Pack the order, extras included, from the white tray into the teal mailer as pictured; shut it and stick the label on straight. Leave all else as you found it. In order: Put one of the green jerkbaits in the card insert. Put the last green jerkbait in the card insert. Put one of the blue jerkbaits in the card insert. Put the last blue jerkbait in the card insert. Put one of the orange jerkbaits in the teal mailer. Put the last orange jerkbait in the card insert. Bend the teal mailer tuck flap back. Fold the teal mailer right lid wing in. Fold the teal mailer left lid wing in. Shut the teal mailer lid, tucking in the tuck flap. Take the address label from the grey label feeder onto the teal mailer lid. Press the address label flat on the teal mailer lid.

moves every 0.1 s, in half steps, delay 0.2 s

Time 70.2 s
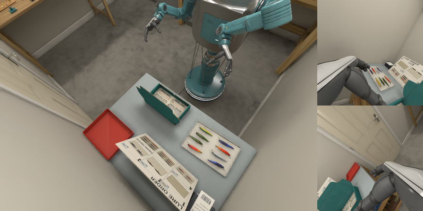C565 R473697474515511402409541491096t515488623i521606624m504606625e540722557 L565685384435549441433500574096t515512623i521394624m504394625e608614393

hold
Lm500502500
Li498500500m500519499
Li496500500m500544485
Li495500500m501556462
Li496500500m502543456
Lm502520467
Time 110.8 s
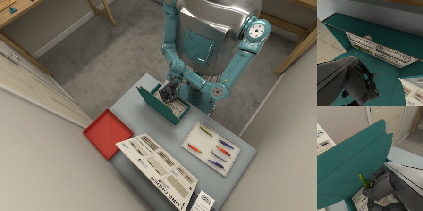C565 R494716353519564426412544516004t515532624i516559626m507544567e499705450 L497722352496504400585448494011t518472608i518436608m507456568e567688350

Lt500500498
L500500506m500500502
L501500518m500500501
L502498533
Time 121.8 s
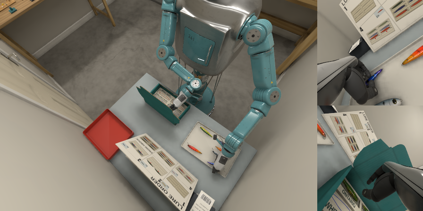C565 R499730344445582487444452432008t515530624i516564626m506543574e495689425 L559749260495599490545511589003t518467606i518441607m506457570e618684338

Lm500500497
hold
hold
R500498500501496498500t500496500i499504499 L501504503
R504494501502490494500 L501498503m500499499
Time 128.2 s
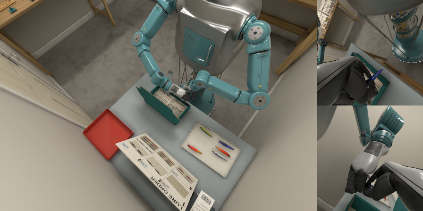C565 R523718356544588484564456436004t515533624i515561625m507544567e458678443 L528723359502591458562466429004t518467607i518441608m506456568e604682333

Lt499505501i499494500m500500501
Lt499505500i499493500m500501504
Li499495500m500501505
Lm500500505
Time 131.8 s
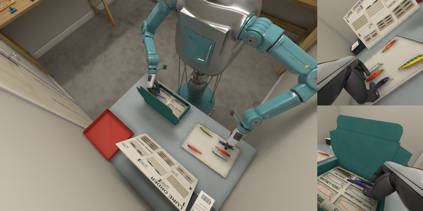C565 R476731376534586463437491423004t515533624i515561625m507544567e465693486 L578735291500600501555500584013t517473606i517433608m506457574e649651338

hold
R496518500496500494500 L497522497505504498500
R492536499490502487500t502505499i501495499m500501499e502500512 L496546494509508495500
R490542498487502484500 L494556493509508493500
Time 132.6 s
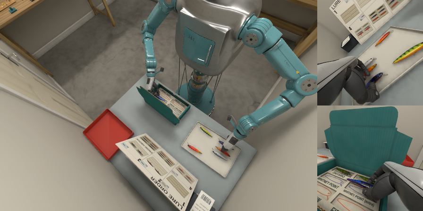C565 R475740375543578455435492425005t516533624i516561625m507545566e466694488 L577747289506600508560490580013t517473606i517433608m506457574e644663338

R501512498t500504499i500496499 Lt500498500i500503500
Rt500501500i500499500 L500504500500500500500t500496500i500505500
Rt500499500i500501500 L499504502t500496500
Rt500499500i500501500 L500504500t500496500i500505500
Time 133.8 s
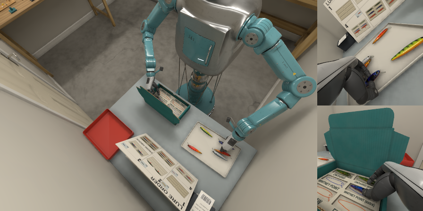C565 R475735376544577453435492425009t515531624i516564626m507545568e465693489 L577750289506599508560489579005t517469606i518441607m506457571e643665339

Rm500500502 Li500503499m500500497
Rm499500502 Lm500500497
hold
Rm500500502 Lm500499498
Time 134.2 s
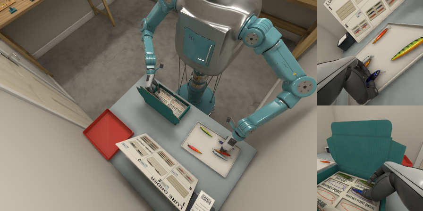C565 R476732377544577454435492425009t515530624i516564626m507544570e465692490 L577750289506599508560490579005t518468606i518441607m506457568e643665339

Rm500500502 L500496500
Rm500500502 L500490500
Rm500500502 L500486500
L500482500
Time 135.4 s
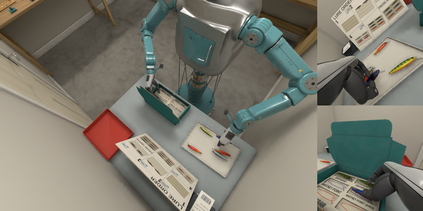C565 R476732377544577454435492425008t515530624i516564626m506543574e464692490 L567734298505600506561492579005t518468606i518441607m506456566e645660337

L413480577496502505500e457564506
L415482578494500504500e446568506
L414480575494500504500
L413480577497502503500
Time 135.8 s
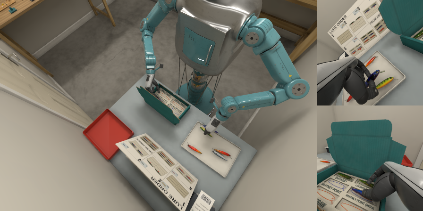C565 R476732376544577454435492425008t515530624i516564626m506543574e465692490 L549730314502600502561497579005t518468606i518441607m506456566e636673339

L415480578497502503500
L415480578494502504500
L415480576494502504500
L415482576496502505500
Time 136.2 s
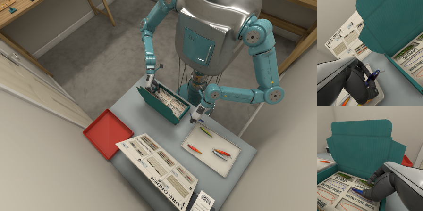C565 R476732376544577454435492425008t515530624i516564626m506543574e464692490 L530726331499600499562502578005t518468606i518441608m506456566e619688343

L413484577496502505500e397536530
L415488576494502504500e398528532
L426508561e419522534
L441532545497500503500e445518534
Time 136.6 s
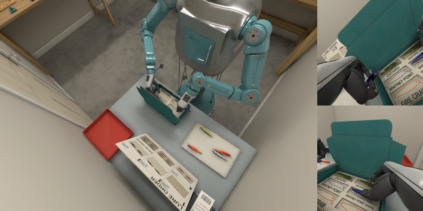C565 R476732376544577454435492425008t515530624i516564626m506543574e464692490 L512722347496600495563507578005t518468606i518441608m506456566e597697349

L460546525e474512526
L479550509e493508517
L491542501
L496530499
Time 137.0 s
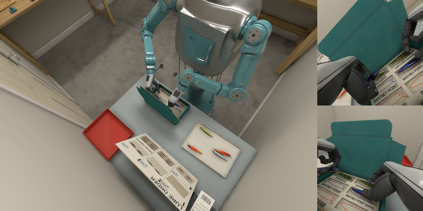C565 R475732377544577454435492425008t515530624i516564626m506543574e464692490 L502731353495600493563509578005t518468606i518441607m506456566e590700355

L498516499
hold
hold
hold
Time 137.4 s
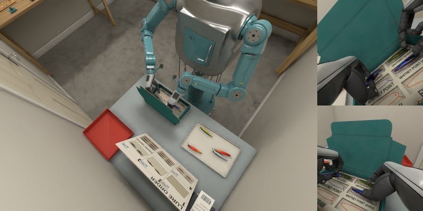C565 R476732376544577454435492425008t515530624i516564626m506543574e464692490 L502735353494600494563509577005t518468606i518441607m506456566e590700356

L500516496494500493500
L499534493488500487500
L497540492485500483500
L497538492487498484500
L498532495490498487500
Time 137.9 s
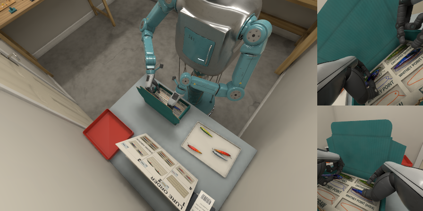C565 R476732376544577454435492425008t515530624i516564626m506543574e464692490 L502739351501599488563509577005t518468606i518441607m506456566e587701357

L500526496494500493500
L499518497
L498512499498500499500t499499499i500502499m500500499
L498506499i500501500m500500499
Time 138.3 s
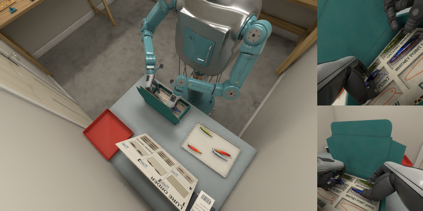C565 R476732377544577454435492425008t515530624i516564626m506543574e464692490 L502746350509598482563509577005t518468606i518441607m506456566e584701359

Lt500501500i500499500m500500501
Li500499500m500500501
Lt501503501i500498500
hold
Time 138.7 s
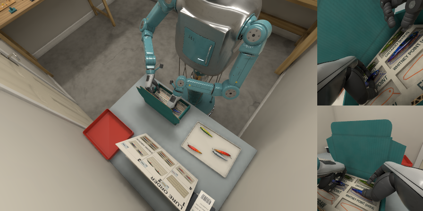C565 R476732376544577454435492425008t515530624i516564626m506543574e464692490 L501747350509598481563509577006t518469606i518440608m506456566e584701359

Lt500502500
Lt500500499i500498500m500501503
Lm500501505
Lt499499500m500500506
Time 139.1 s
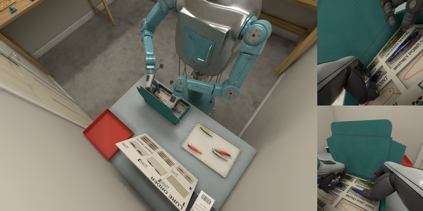C565 R476732376544577454435492425008t515530624i516564626m506543574e464692490 L502747350509598481563509577009t518471607i518438608m506456566e584701359

Lm500500505
L502494501
L502486501
L503474503
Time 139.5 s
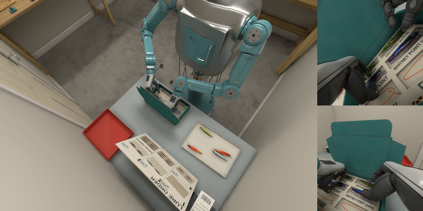C565 R476732376544577454435492425008t515530624i516564626m506543574e464692490 L502747350509598481563509577009t518470606i518437608m506456573e584701359

L502464505e498494488
L504456506
L505456504
L503472503
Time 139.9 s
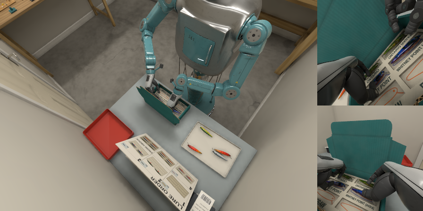C565 R476732377544577454435492425008t515530624i516564626m506543574e464692490 L502741351509598481563509577009t517470607i518437608m506457574e584700357

hold
hold
hold
L516490487507496499500
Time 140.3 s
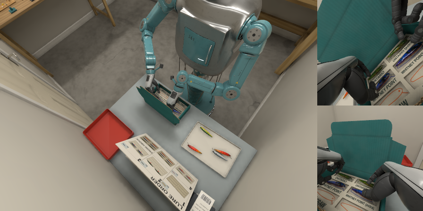C565 R476732376544577454435492425008t515530624i516564626m506543574e464692490 L503736351509598481563509577009t517470607i518437608m506457574e584700357

L535478473516492498500
L553470459522486498500
L565466451524482499500t500502500i499497500e550486466
L576460440526482500500t500503500
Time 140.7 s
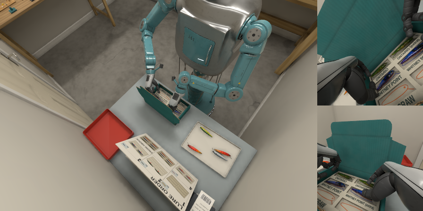C565 R476732376544577453435492425008t515530624i516564626m506543574e464692490 L509732347510599492559501581009t517470607i518437608m506457574e589699354

L582458432528482500500
L582464425524486503500t500501500
L582470421519488506500
L581480418512492507500
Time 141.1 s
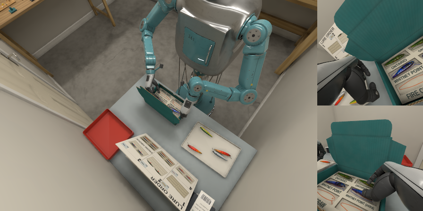C565 R476732376544577453435492425008t515530624i516564626m506543574e464692490 L526724333509599512548485586013t517473606i517434608m506457574e604695346

L578492415508494507500
L576502414504494506500
L576510414500494504500
L574516413494494504500e571458496
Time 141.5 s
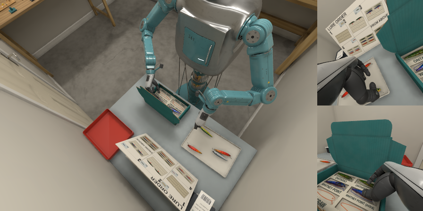C565 R476732376544577453435492425008t515530624i516564626m506543574e464692490 L543721316503598519545482587013t517473606i517434608m506457574e622687343

L572518413490496504500
L568516411488500504500
L566514412485502500500
L562518415483502500500
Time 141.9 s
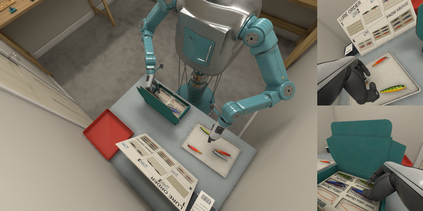C565 R476732377544577453435492425008t515530624i516564626m506543574e464692490 L558725297499599514544488589013t517473606i517434608m506457574e636678342

L557522422483502500500
L544530440486500498500
L530534458489500500500
L515534478
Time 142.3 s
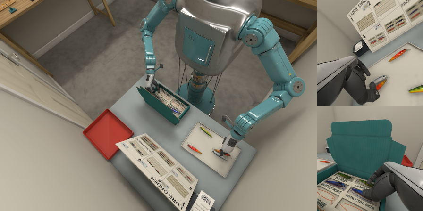C565 R476732376544577454435492425008t515530624i516564626m506543574e464692490 L570729280500600502545498589013t517473606i517434608m506457574e640675343

L506526491
L501514498498500499500
hold
hold
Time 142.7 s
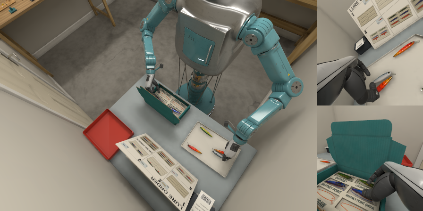C565 R476732376544577454435492425008t515530624i516564626m506543574e464692490 L572735277500600500545500589013t517473606i517434608m506457574e639677344

hold
L499522502
L501544503500498500500
L501552503500496500500
L502548505500496500500
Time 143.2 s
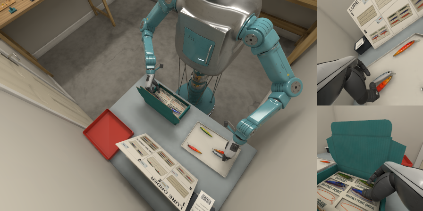C565 R476732377544577454435492425008t515530624i516564626m506543574e464692490 L572738277500600500545500589013t517473606i517434608m506457574e638679345

L500536504
L502524501
L500514500
L502508501t500497500i500503500
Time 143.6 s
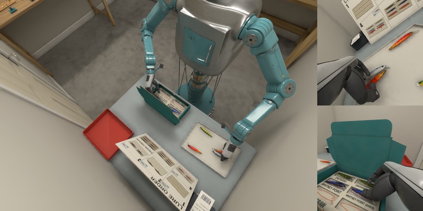C565 R476732376544577454435492425008t515530624i516564626m506543574e464692490 L572747278500600500543500590013t517473606i517434608m506457574e636683347

L503510508t500498499i500502499
L506514513t500497499i500503499m500500497
L506516517t500497499i500502500
L507514516i500501500m500500497
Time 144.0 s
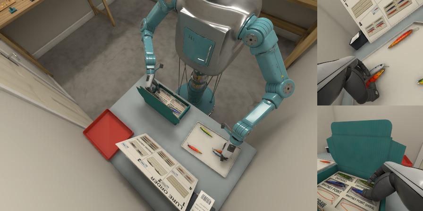C565 R476732377544577453435492425008t515530624i516564626m506543574e464692490 L573748278500600500543500590009t517471606i518436607m506457574e637683348

L506516513m500500497
Li500502500m500500497
Lm500500497
Lm500500497
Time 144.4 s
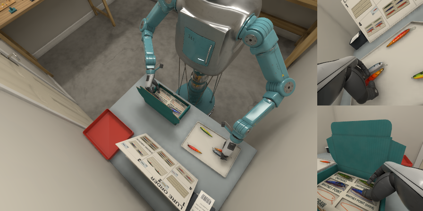C565 R476732377544577453435492425008t515530624i516564626m506543574e464692490 L573749280499600498543502590007t517468605i518435607m506456570e638683349

Lt500499500i500503500
Lm500499498
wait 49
L503508508
L503504508
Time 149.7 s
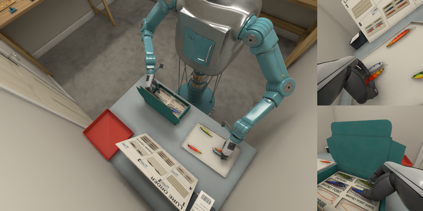C565 R476732377544577453435492425008t515530624i516564626m506543574e464692490 L573749280499600498543502590007t518467605i518436607m506455565e638683349

L502504505i500503500
Lt500499500i500502500
Li500502500
Lt500499500i500502500
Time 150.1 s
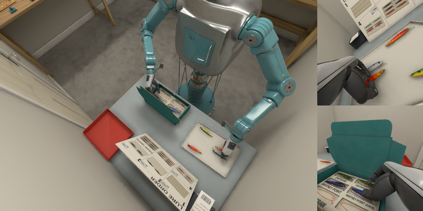C565 R476732377544577454435492425008t515530624i516564626m506543574e464692490 L574749281500600499543501590005t518467605i518439607m506455565e638683349

Lt500498500
Li500502500
hold
Lt500497499
hold
Lt500499500i500501500
Lt500501500i500499500
Lt500502500
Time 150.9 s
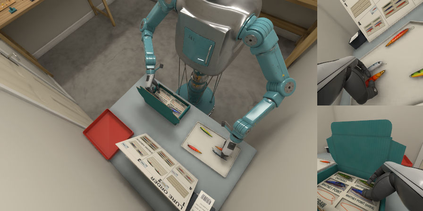C565 R476732377544577454435492425008t515530624i516564626m506543574e464692490 L574749281500600500543500590004t517467606i518440607m506455565e638683349

Lt500503501i500497500
Lt500503500i500497500
Lt500504500i499495500
Li499495501
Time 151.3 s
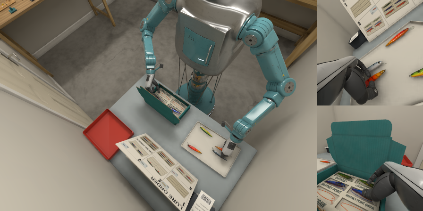C565 R476732377544577453435492425008t515530624i516564626m506543574e464692490 L574749281500600500543500590007t517469607i518438606m506455565e638683349

Li499495501
hold
L500498500
L500490500
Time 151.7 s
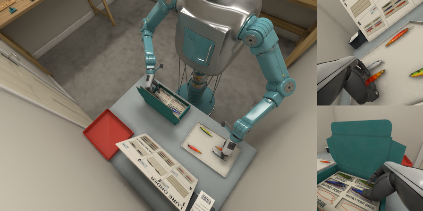C565 R476732377544577454435492425008t515530624i516564626m506543574e464692490 L574749281500600500543500590013t517472606i517433607m506455565e638683349

L500478500i500501500m500500502
L500462500m500501505
L501450498t500501500m500500506
L501440498m500500505
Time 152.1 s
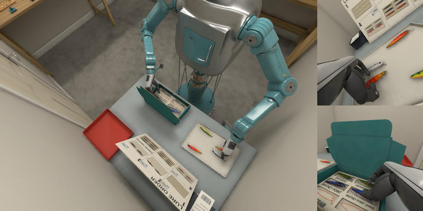C565 R476732376544577454435492425008t515530624i516564626m506543574e464692490 L574744281500600500543500590013t517472606i517433607m506456567e640681348

L500438500m500500504
L500458500
L500484500
Lm500500501
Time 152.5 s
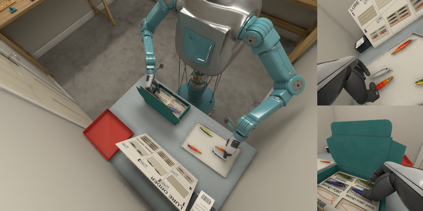C565 R476732377544577453435492425008t515530624i516564626m506543574e464692490 L574733281500600500543500590013t517473606i517433607m506456573e643676346

hold
L500504500
L500528500500504500500
L497554501500508500500
L497566501500512500500
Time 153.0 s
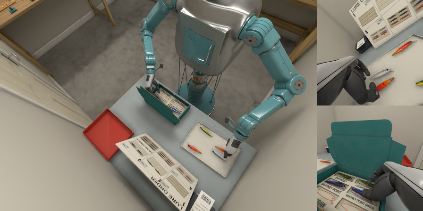C565 R476732377544577454435492425008t515530624i516564626m506543574e464692490 L574733281500600500543500590013t517473606i517433607m506456574e642676346

L497566501500512500500
L497552501500508500500
L499536502500506500500
L500520500
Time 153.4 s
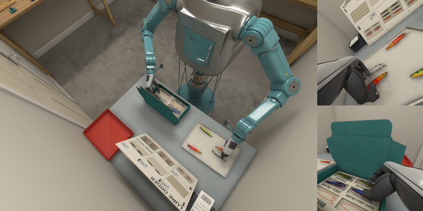C565 R476732376544577454435492425008t515530624i516564626m506543574e464692490 L573747281500600500550500587013t517473606i517433607m506456574e639681348

L500510500t500498500i500502501
L500504500t500495500i500504501
L500504500i500504501
Li500505500
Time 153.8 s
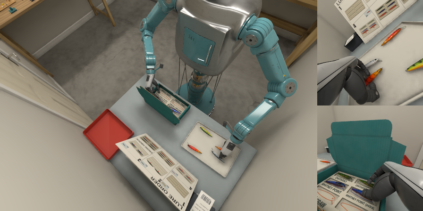C565 R476732377544577454435492425008t515530624i516564626m506543574e464692490 L573750281500600500552500586012t517472606i517434607m506456574e638682348

Lt500498500i500505500
hold
Lt500501500i500500501
Lt500500499i500501499m500500499
